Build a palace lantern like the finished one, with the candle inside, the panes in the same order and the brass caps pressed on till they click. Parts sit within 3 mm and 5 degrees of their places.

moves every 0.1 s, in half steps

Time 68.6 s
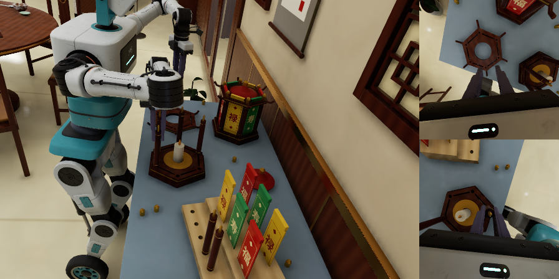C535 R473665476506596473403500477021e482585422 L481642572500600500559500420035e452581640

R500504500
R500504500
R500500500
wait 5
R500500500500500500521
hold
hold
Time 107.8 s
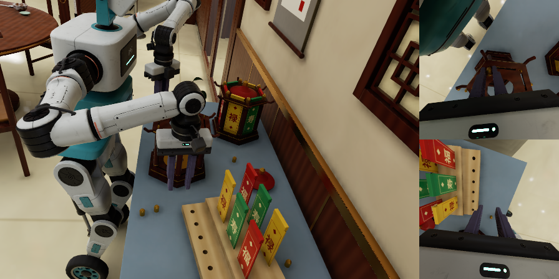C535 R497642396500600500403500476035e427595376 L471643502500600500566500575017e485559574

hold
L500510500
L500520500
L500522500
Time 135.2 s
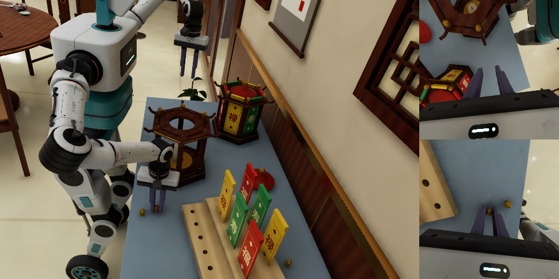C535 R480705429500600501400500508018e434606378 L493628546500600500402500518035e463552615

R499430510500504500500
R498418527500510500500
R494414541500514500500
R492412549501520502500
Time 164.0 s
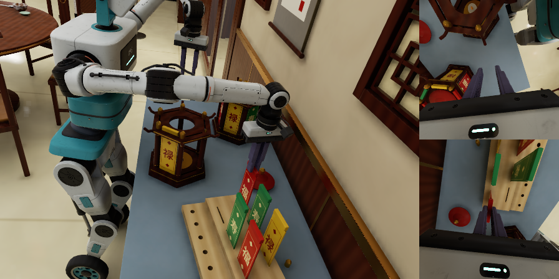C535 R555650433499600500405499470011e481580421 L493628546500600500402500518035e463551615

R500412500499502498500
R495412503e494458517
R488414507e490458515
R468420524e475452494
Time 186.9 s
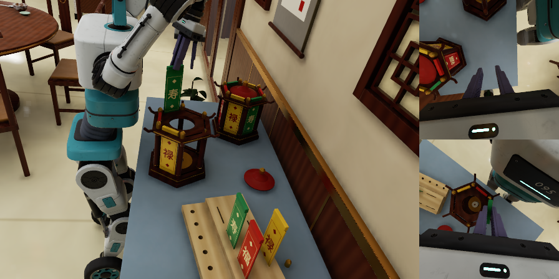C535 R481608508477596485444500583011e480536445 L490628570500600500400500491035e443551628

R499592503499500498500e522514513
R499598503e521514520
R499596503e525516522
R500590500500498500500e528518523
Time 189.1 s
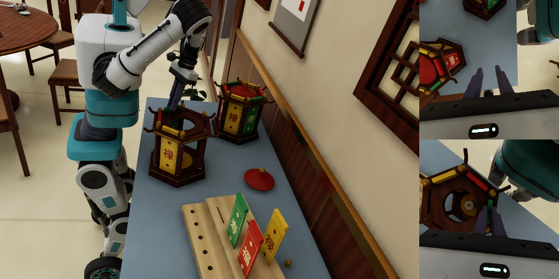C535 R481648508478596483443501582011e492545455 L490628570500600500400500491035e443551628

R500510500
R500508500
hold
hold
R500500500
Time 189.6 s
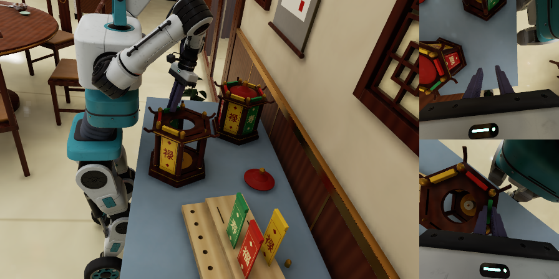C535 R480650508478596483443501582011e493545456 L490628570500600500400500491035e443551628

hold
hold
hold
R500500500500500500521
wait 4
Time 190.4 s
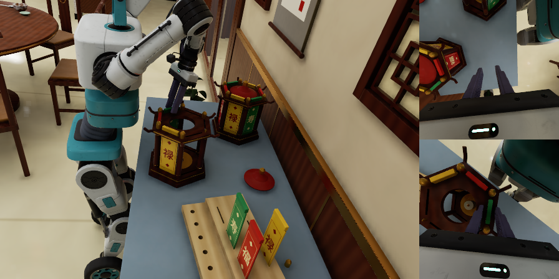C535 R480650508478596483443501582032e493545456 L490628570500600500400500491035e443551628

hold
R500488500
R500460500
R505440492500498500500
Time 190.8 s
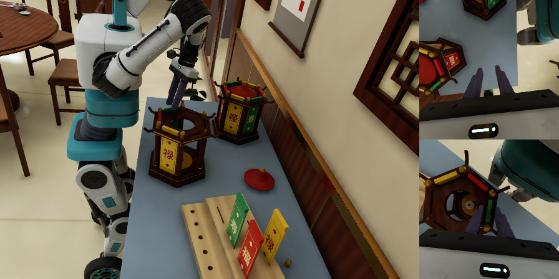C535 R481644508478596483443501582032e492544454 L490628570500600500400500491035e443551628

R515442475500496500500
R531458454500492500500
R548482432500488500500
R559500416498482501500e498520431
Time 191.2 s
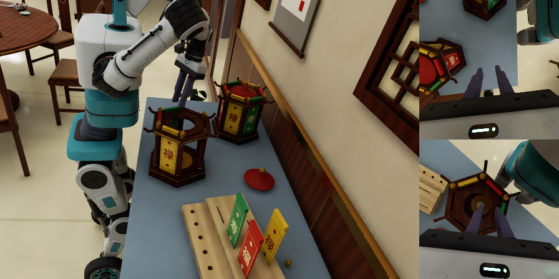C535 R489637496479596482437501578032e489544442 L490628570500600500400500491035e442551628

R562506409498478501500e502532426
R564504408499476498500e507548419
R563506406499474498500e507558419
R565506405499472498500e501560425
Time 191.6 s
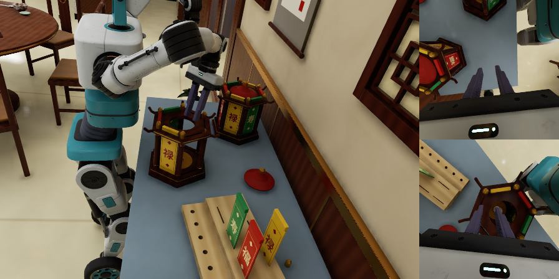C535 R502638476482596479424500565032e490554424 L490628570500600500400500491035e442551628

R566506407497470499500
R565504410497470499500
R563504411499468498500
R562506409499468498500
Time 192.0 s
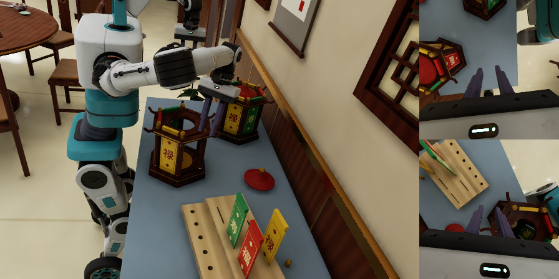C535 R515639459487596476413500549032e487565410 L490628570500600500400500491035e442551628

R565506410497468499500e480528463
R565504410497468499500e479522468
R563504411497466499500
R563504411499466498500
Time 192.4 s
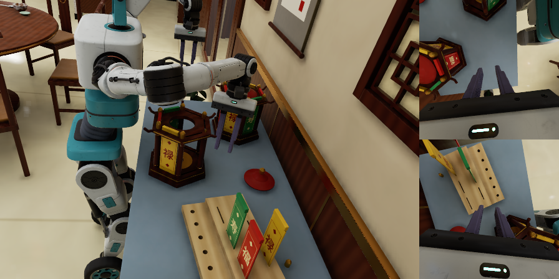C535 R530640437494596473403500523032e483571402 L490628570500600500400500491035e442551628

R566504412499468498500
R566504412499470498500e490530480
R566504412497470499500e495530484
R567504409497470499500e497520490
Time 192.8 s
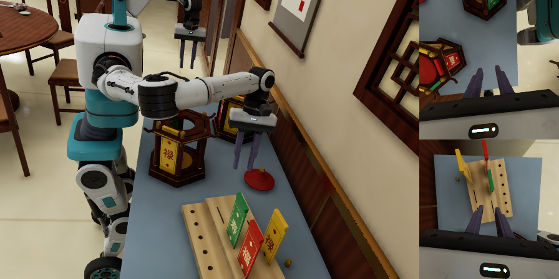C535 R544641418499596473400500501032e481578397 L490628570500600500400500491035e442551628

R567504409499470498500e500522493
R567504409499472498500e505522497
R568504408499474498500e512514504
R568504411499478498500e520504514
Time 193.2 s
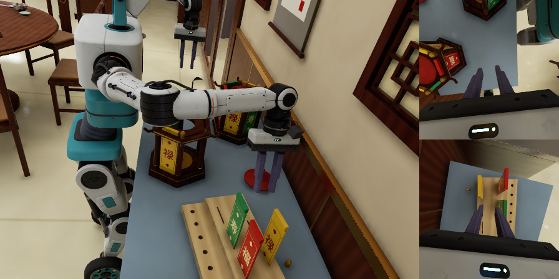C535 R558642398504596474402499482032e482582397 L490628570500600500400500491035e442551628

R565502417498480497500e529508518
R556508429496484498500
R539520453498490497500
R522524475
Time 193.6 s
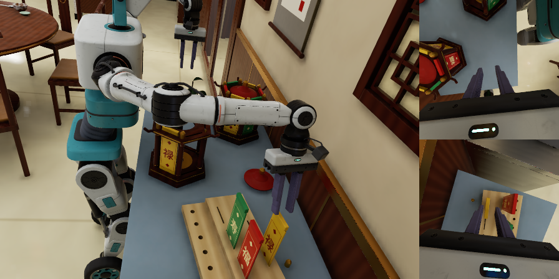C535 R568646385507596474404500472032e488584401 L490628570500600500400500491035e442551628

R511512491499498498500
hold
hold
hold
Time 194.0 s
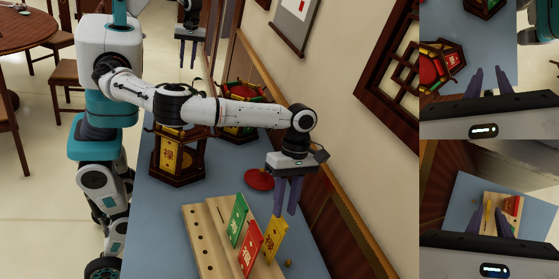C535 R569646384508596474404500472032e488584401 L490628570500600500400500491035e442551628

R503518501
R504534500499500498500
R503536501
R500526500
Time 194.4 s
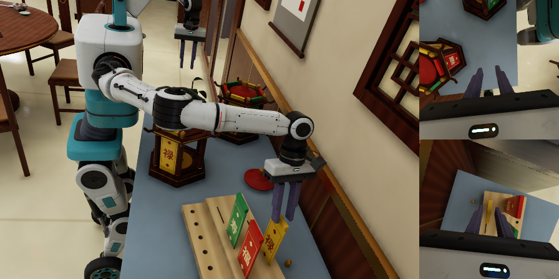C535 R569653384508596473404500472032e488586401 L490628570500600500400500491035e443551628

R501514502500498500500
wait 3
R500498500500500500468
hold
hold
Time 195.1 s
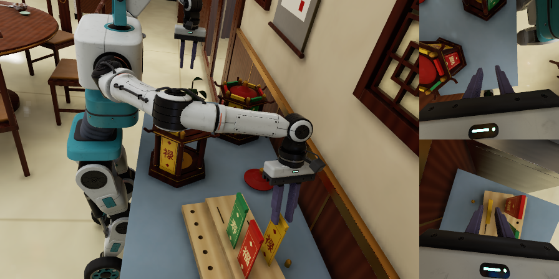C535 R569654384508596473404500471032e488587401 L490628570500600500400500491035e443551628

hold
hold
hold
R500486500
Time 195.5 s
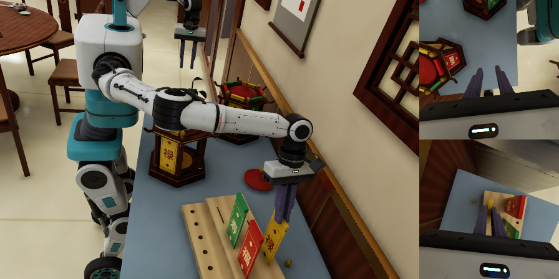C535 R569654384508596473404500471011e488587401 L490628570500600500400500491035e443551628

R500458500
R500430500
R500414500
R498412504
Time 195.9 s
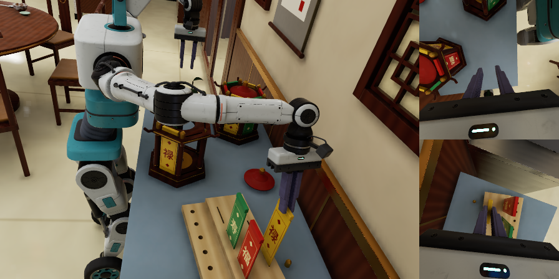C535 R569640384508596474404500471011e489582402 L490628570500600500400500491035e443551628

R493414511
R484426531500496500500
R470442560500492500500
R458454581498490501500
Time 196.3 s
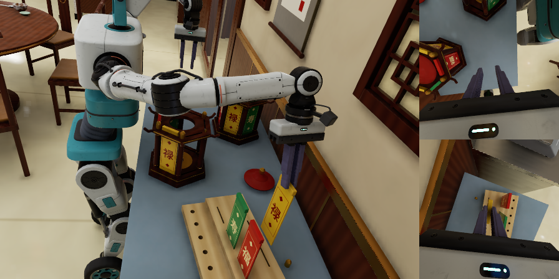C535 R566624391510596474405501468011e486577402 L490628570500600500400500491035e443551628

R451458593500486500500e472482484
R449458598501484502500
R449456598501484502500
R450456600501482502500
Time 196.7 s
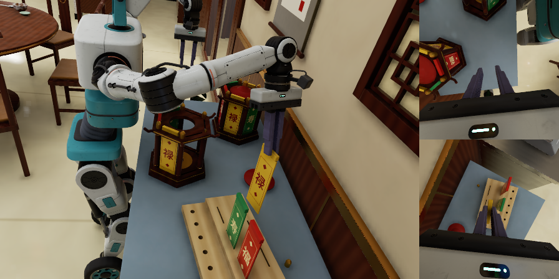C535 R556616409512596474409501459011e481574399 L490628570500600500400500491035e443551627

R449458598501480502500
R451458597501480502500e497468514
R452456599501478502500e493454520
R450456600501478502500e497454525
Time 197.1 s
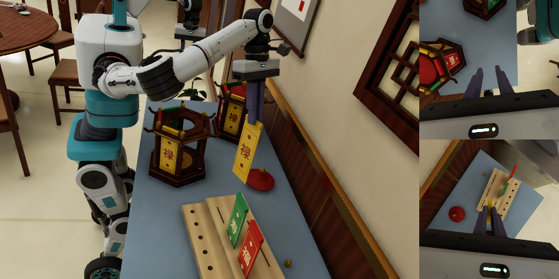C535 R544605433517596476417500444011e480567402 L490628570500600500400500491035e443551627

R450458600501478502500e500458528
R452458599501478502500e494448534
R452458599501478502500e493444539
R451462597501478502500e497454541
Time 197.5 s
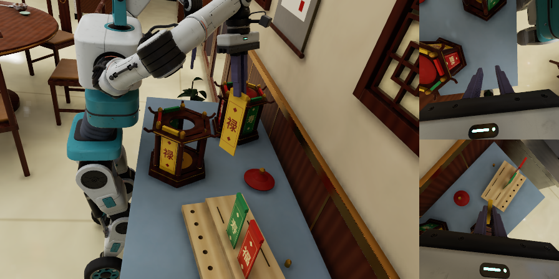C535 R533595454520596479427500431011e479556410 L490628570500600500400500491035e443551627

R453472596503478501500e501462541
R452484599503478501500e505464544
R449490602501478502500e506464550
R446492605501480502500e506464557
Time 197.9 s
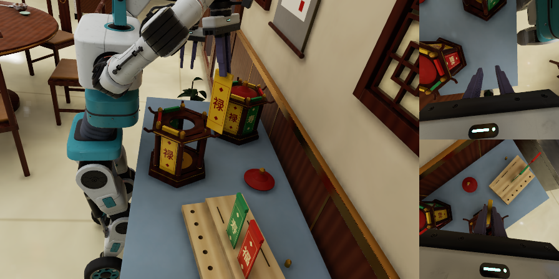C535 R522591475523596482440500420011e480547420 L490628570500600500400500491035e443551627

R447492606501480502500e505466562
R446492605501480502500e503466568
R446494605503484501500e501468572
R452506594502486499500e501474567
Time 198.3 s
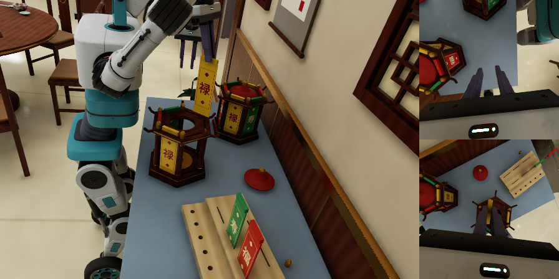C535 R510589498525596486451500413011e480540435 L490628570500600500400500491035e443551627

R462524576500490500500e505484555
R475538552501494502500e508494537
R489542525
R497532507
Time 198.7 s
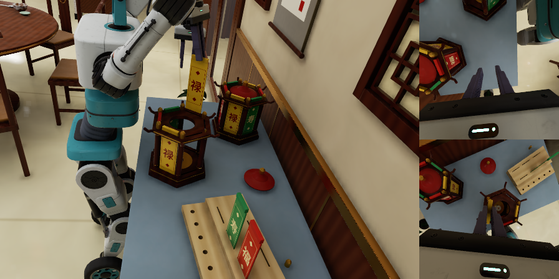C535 R503596510525596487456500410011e482538444 L490628570500600500400500491035e443551628

R498514501
hold
hold
hold
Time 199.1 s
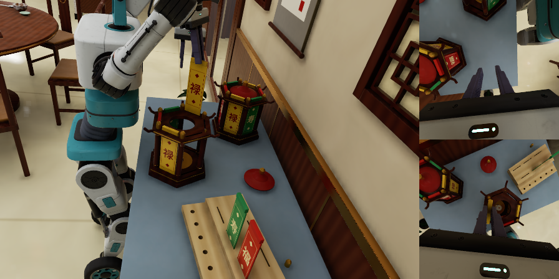C535 R503598510525596487456500410011e482538444 L490628570500600500400500491035e443551628

R503500501
R507500503
R506502506
R502506503
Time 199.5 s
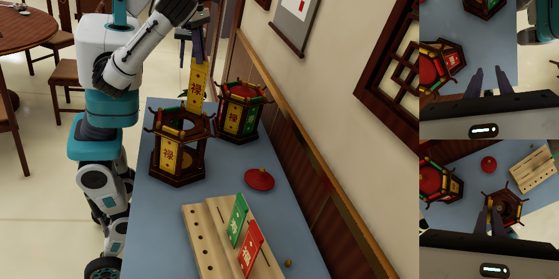C535 R504598511525596487456500410011e483538444 L490628570500600500400500491035e443551628

R500508500
R500508500
R500508500
R500510500
